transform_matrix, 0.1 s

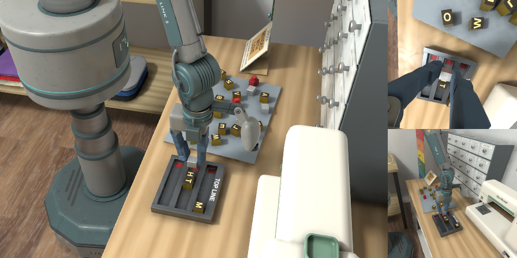R 422 -384 820, 0 0 -100, 99 -16 0, 23. Camera 489 -1059 1581, -8 71 -70, 100 9 -2
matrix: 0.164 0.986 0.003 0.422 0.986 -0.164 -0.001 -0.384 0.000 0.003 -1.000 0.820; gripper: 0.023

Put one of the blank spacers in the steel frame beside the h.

matrix: 0.163 0.987 0.007 0.422 0.987 -0.163 -0.004 -0.384 -0.003 0.007 -1.000 0.808; gripper: 0.000
